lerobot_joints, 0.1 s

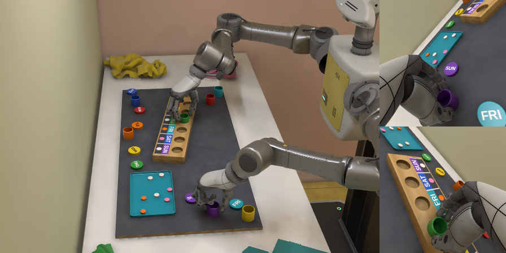R joints 78 50 -69 119 56 -72 66, 638 -48 64, 0 0 -100, 91 40 0, 34, tips 14 24 134, 26 75 136, 7 75 135, -11 44 65. L joints 43 94 -44 120 83 -47 19, 588 416 43, 0 0 -100, -91 42 0, 30, tips 15 -27 134, 26 -73 136, 7 -73 135, -11 -43 71. Torso joints 553. Base. Camera 748 1506 1015, -7 -84 -54, -100 8 0
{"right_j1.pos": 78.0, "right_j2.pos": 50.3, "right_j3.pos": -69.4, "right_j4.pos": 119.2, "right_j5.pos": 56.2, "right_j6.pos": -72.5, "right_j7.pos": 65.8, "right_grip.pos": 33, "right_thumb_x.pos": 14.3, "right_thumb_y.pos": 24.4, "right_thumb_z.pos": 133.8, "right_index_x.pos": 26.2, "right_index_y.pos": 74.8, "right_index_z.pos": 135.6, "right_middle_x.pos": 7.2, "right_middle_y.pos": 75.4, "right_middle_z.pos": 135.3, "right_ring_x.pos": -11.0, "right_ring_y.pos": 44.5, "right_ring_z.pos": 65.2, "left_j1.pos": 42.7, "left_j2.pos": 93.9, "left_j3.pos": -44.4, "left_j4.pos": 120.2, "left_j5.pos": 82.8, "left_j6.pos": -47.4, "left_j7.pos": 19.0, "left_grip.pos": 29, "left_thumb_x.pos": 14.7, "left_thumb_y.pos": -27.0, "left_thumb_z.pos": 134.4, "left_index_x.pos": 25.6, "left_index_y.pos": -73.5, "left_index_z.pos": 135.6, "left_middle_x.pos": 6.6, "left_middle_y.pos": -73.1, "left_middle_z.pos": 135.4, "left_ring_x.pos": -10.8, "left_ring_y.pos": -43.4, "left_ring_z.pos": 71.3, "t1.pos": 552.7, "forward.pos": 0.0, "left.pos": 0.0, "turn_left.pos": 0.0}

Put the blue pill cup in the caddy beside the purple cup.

{"right_j1.pos": 79.4, "right_j2.pos": 51.2, "right_j3.pos": -68.2, "right_j4.pos": 118.2, "right_j5.pos": 59.0, "right_j6.pos": -72.6, "right_j7.pos": 63.9, "right_grip.pos": 43, "right_thumb_x.pos": 13.4, "right_thumb_y.pos": 20.2, "right_thumb_z.pos": 133.9, "right_index_x.pos": 26.2, "right_index_y.pos": 81.0, "right_index_z.pos": 135.6, "right_middle_x.pos": 7.1, "right_middle_y.pos": 81.2, "right_middle_z.pos": 135.3, "right_ring_x.pos": -11.0, "right_ring_y.pos": 43.5, "right_ring_z.pos": 69.2, "left_j1.pos": 43.4, "left_j2.pos": 94.2, "left_j3.pos": -44.0, "left_j4.pos": 120.2, "left_j5.pos": 83.8, "left_j6.pos": -48.2, "left_j7.pos": 18.8, "left_grip.pos": 14, "left_thumb_x.pos": 14.7, "left_thumb_y.pos": -33.0, "left_thumb_z.pos": 133.4, "left_index_x.pos": 25.6, "left_index_y.pos": -69.5, "left_index_z.pos": 134.6, "left_middle_x.pos": 6.6, "left_middle_y.pos": -70.1, "left_middle_z.pos": 134.4, "left_ring_x.pos": -10.8, "left_ring_y.pos": -43.4, "left_ring_z.pos": 68.7, "t1.pos": 552.7, "forward.pos": -0.1, "left.pos": 0.0, "turn_left.pos": 0.0}
